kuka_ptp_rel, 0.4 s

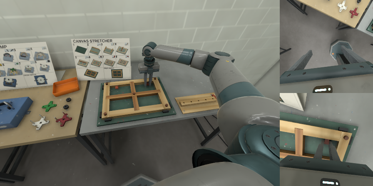R joints 78 48 -82 87 82 -89 52, 659 -344 22, -1 1 -100, -23 -97 -1, 21. L joints 119 83 -80 130 -60 115 -109, 340 433 302, 0 -1 -100, 28 -96 0, 128. Torso joints 697. Base. Head -25 46. Camera 127 -33 565, 63 -29 -72, -42 -91 0

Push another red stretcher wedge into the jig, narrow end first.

R: PTP_REL {A1 0.02, A2 0.07, A3 0.00, A4 0.16, A5 0.01, A6 -0.03, A7 0.10}
R: GRIP(36.5)
L: PTP_REL {A1 0.08, A2 0.09, A3 0.06, A4 0.10, A5 0.09, A6 0.04, A7 0.04}
